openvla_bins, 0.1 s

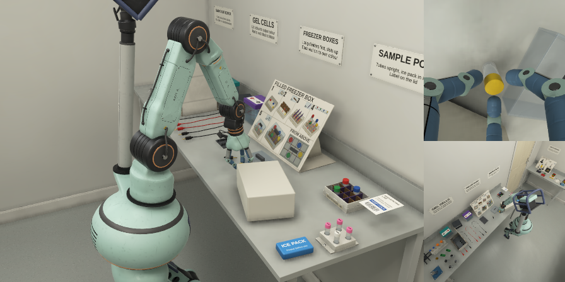R 120 91 1566, 18 83 52, 93 -32 19, 31, tips 0 -24 146, 21 12 147, -21 12 146. Base. Camera 813, -4 -90 -43

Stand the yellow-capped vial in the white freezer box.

128 128 128 128 128 128 57 128 128 128 128 128 128 128 128 128 128 128 128
